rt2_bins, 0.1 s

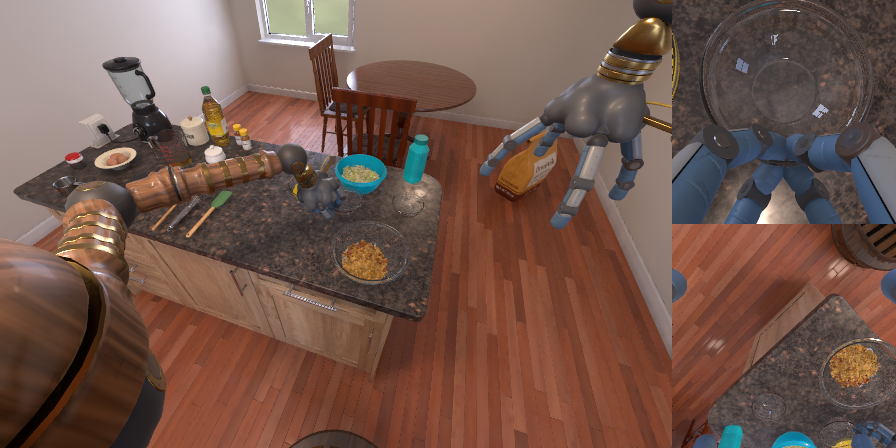R 644 -212 1360, 0 0 -100, 0 100 0, 195, tips 0 -110 179, 109 0 179, 0 109 179, -109 0 179. L 779 274 1012, 37 -25 -90, 39 -83 39, 4, tips 0 13 175, 10 3 174, 0 -11 174, -11 -1 175. Camera 114 27 1685, 65 23 -73, 33 -95 0

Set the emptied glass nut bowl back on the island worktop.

0 128 128 128 128 128 128 0 128 128 128 128 128 128 128 128 128 128 128 128 129 129 119 134 124 127 255 128 128 128 128 128 128 128 128 128 128 128 128
